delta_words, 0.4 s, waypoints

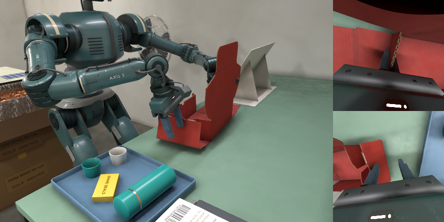R 17 315 679, 24 97 8, -49 19 -85, 53. L 222 385 984, 16 98 -11, -56 0 -83, 2. Base. Camera 401, -1 35 94, 100 3 0

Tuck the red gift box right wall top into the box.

R right 26 up 21 away 44 tipaway 13 tipright 7 open 28 L left 1 down 13 near 1 tipleft 1 close 2 B500500500
